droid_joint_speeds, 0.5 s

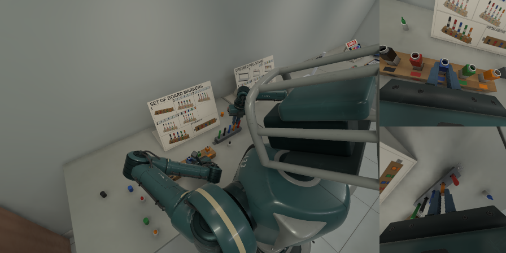R joints 90 59 -100 100 -92 80 -111, 461 -306 100, 1 0 -100, -48 -88 -1, 10. L joints 81 18 -124 129 13 -100 125, 396 63 68, 82 1 -57, 1 -100 0, 18. Torso joints 389. Base. Camera -17 331 811, 59 -38 -71, -54 -84 0

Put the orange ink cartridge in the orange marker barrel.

[0.05, 0.02, 0.03, 0.04, 0.02, 0.06, 0.00, 0.93, -0.02, -0.02, -0.01, -0.02, -0.01, -0.01, 0.00, 0.61, 0.010, 0.000, 0.000, 0.000]
